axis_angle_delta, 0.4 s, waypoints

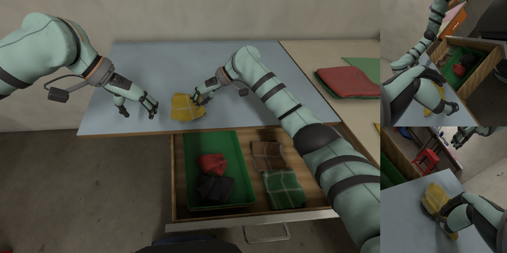R 630 -93 140, 5 12 -99, -5 99 12, 2, tips 14 36 100, 17 49 103, 4 53 103. L 498 97 249, 0 0 -100, 9 100 0, 51, tips 13 -8 104, 17 -71 105, 4 -71 105. Base. Head -5 38. Camera 227 -7 568, 57 -7 -82, -8 -100 3

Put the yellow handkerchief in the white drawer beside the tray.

right position: 0.0 0.3 -0.1; rotation: 0.99 0.11 -0.02 0.6; gripper: 0.7; thumb: -0.1 -0.5 0.2; index: 0.0 0.2 0.1; middle: 0.0 0.0 0.1
left position: 0.0 0.0 0.0; rotation: 0.90 0.43 0.11 0.1; gripper: 5.1; thumb: 0.0 0.1 0.0; index: 0.0 0.0 0.0; middle: 0.0 0.0 0.0
base: 0.0 0.0 0.0
